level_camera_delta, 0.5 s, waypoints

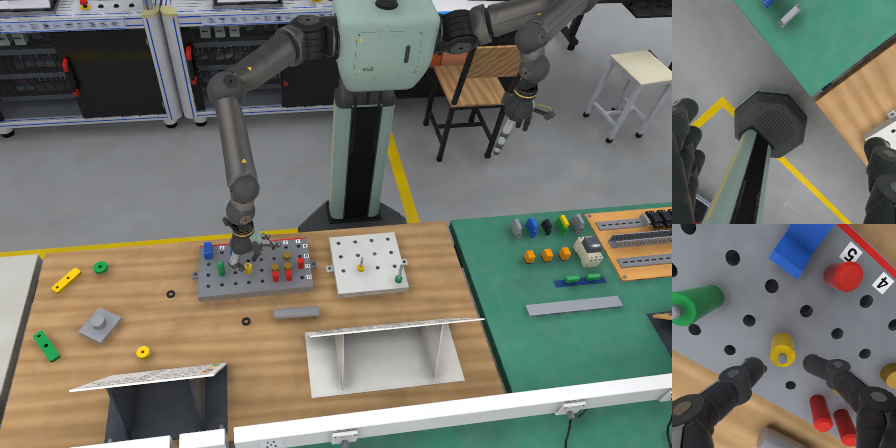R -211 1302 930, 0 100 0, 67 0 74, 30, tips 0 -25 145, 23 102 130, 0 23 146, -23 102 129. L 552 1025 1210, 0 100 0, -59 0 -81, 126, tips 0 76 145, 23 -74 147, 0 -74 147, -23 -74 147. Base. Camera 1379, 3 77 64, 100 -4 0

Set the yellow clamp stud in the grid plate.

R588457505500490500501t500499500i500500500m500501500r500499500 L500500500 B500500500
